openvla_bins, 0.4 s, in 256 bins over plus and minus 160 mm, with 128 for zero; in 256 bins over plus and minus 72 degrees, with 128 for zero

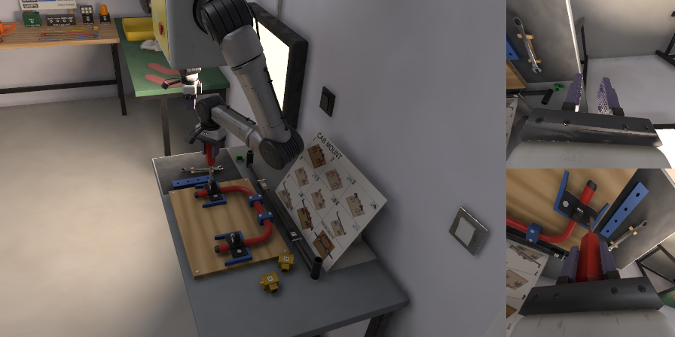R -152 -62 1443, -6 81 58, -89 -31 34, 29. L -263 -268 1692, -6 81 58, -9 -58 81, 28. Base. Camera 993, 6 -81 -58

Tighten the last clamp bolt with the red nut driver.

129 129 127 122 201 181 0 128 128 128 128 128 128 75 128 128 128
